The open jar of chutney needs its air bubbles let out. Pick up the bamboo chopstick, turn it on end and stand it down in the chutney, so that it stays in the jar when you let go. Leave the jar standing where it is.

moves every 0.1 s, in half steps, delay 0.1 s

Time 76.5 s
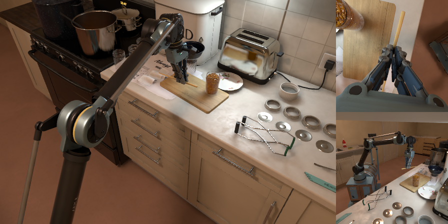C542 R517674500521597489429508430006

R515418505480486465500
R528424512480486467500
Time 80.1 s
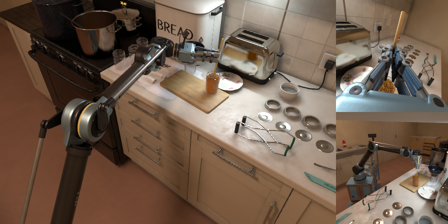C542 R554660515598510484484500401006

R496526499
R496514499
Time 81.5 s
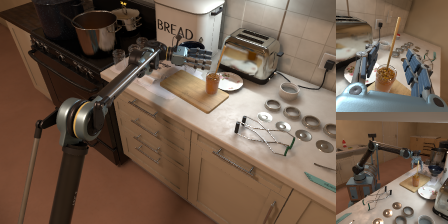C542 R546663516598510484484500401065

R391466515
R414474513
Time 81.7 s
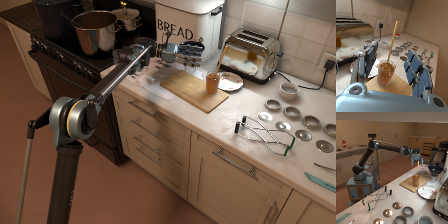C542 R533659518598510484484500401070

R453486509
R487494502
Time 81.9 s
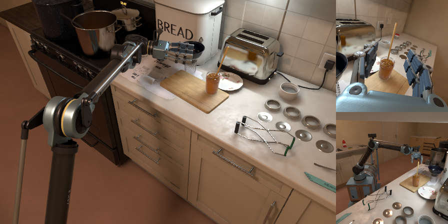C542 R525656520598511484484500401070

hold
hold
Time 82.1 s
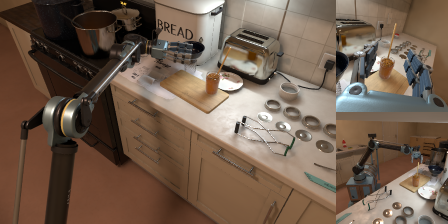C542 R524656520598511484484500401070

hold
hold
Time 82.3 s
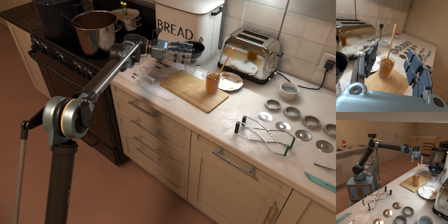C542 R524656520598511484484500401070

hold
hold
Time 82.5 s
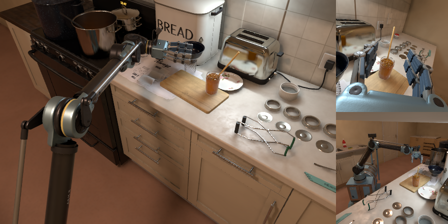C542 R524656520598511484484500401070

hold
hold
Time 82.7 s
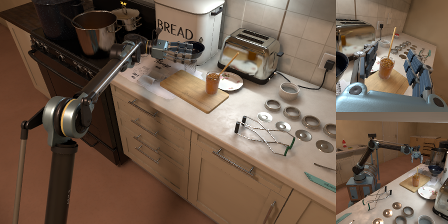C542 R524656520598511484484500401070

hold
hold
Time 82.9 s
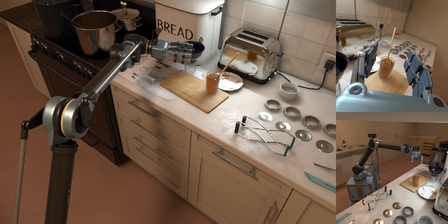C542 R524656520598511484484500401070

hold
hold
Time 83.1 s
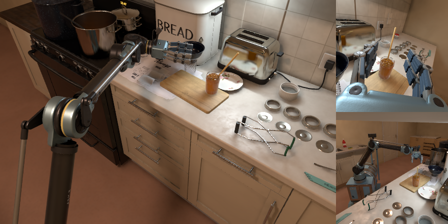C542 R524656520598511484484500401070

hold
hold
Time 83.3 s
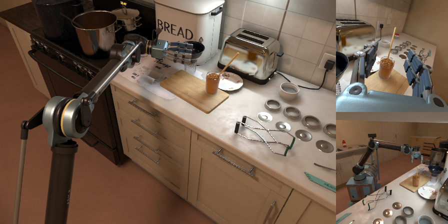C542 R524656520598511484484500401070

hold
hold
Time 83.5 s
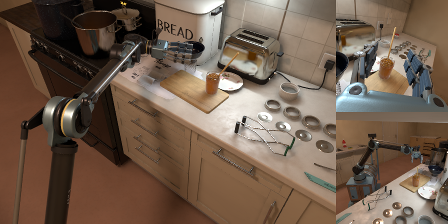C542 R524656520598511484484500401070

hold
